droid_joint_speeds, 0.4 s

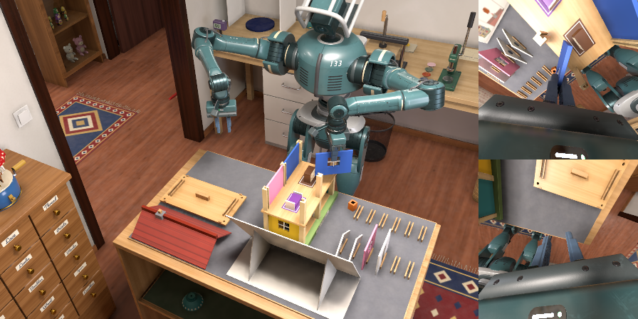R joints 121 52 -117 104 -73 84 17, 448 -259 286, 0 0 -100, 49 -87 0, 30. L joints 114 45 -106 109 -74 86 5, 426 181 288, 0 0 -100, -83 -56 0, 5. Torso joints 489. Base. Camera 1702 602 1419, -64 -41 -65, -49 87 -6

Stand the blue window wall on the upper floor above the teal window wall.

[0.00, 0.00, 0.00, 0.00, 0.00, 0.00, 0.00, 0.73, 0.13, -0.22, 0.15, 0.01, 0.20, 0.11, -0.47, 1.00, -0.002, 0.000, 0.000, 0.000]
